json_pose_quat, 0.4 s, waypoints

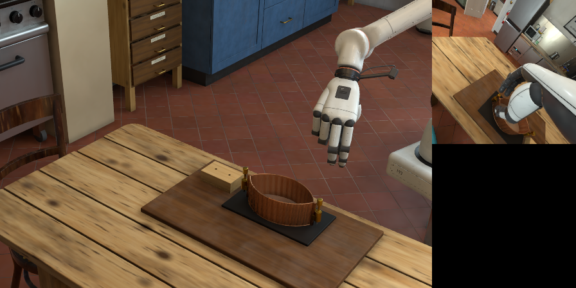R 468 -51 216, 7 4 -100, 82 56 8, 40, tips 21 36 177, 34 97 178, 9 97 178, -14 57 94, -30 55 85. Base. Camera 1566 888 1055, -51 -69 -50, -81 58 3
{"arm": {"position": [0.468, -0.051, 0.216], "rotation": [0.020, 0.466, 0.884, 0.034], "gripper": 0.040, "thumb": [0.021, 0.036, 0.177], "index": [0.034, 0.097, 0.178], "middle": [0.009, 0.097, 0.178], "ring": [-0.014, 0.057, 0.094], "little": [-0.030, 0.055, 0.085]}, "base": [0.000, 0.000, 0.000]}

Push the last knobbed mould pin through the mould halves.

{"arm": {"position": [0.466, -0.051, 0.216], "rotation": [0.019, 0.465, 0.884, 0.034], "gripper": 0.039}}
